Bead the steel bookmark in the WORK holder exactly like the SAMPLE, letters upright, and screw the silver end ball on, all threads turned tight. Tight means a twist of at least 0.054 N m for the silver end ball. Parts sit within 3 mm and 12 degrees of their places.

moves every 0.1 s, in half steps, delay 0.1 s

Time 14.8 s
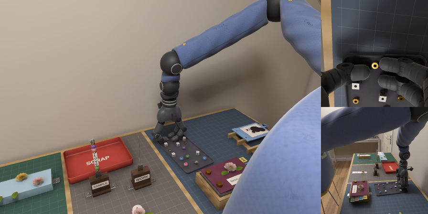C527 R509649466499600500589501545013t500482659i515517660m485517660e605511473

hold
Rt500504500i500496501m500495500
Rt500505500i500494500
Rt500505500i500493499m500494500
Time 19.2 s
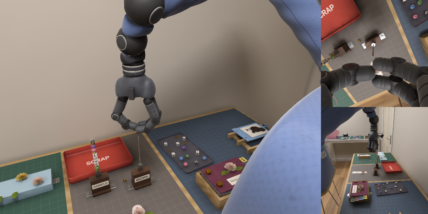C527 R483593400500600500599500488000t500490657i515506658m485507658e576477449

Rt500501500
Rt500501500i500499500
hold
R492498497500492500500t500499501i500502501m500502501
R485498499500480500500t500495501i500507501m500507501
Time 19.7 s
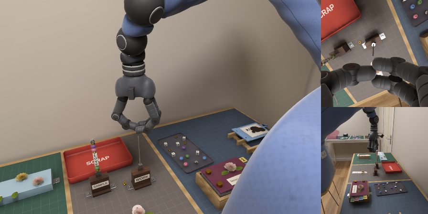C527 R482593400500600500600500490000t500491657i515506659m485507659e576478449

R478498501500462500500t500491501i500510501m500510501
R476498502500446500500t500492501i500509501
R477498501502438501500
R477498501501436503500e489486484
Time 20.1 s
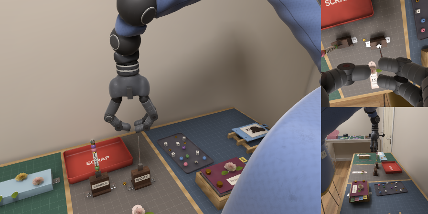C527 R478593401500600500596500527011t500482658i515516660m485516660e573476447

R476498502499436502500m500501500e489486484
R476498502500436500500
R476498502500436500500
R476498502499436502500
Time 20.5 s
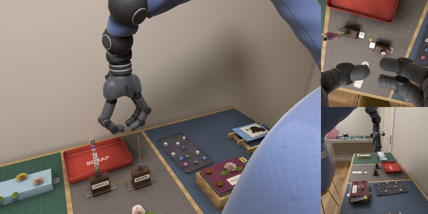C527 R473593402501600500573500568013t500481658i515517660m485517660e569473443

R476500502501436503500
R478502503502438501500
R478506501500446500500e482490483
R481514500500456500500
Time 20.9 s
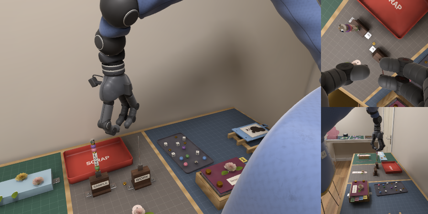C527 R468594403500600500535500594013t500481658i515517660m485517660e566470439

R487536500500474500500
R492556499
R496570499
R499578497501500503500
